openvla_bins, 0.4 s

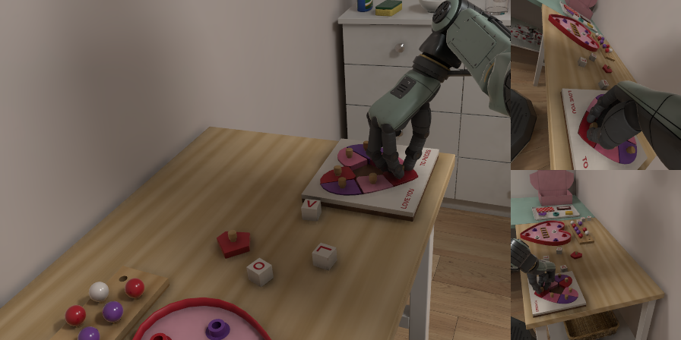R 264 -10 974, 13 85 50, -93 28 -24, 9, tips 19 40 149, 32 68 150, 7 70 149, -13 52 68. Base. Camera 561, -13 -85 -51

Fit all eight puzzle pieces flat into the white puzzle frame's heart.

84 116 100 128 123 125 74 129 123 128 127 134 127 129 134 128 128 127 135 128 128 128
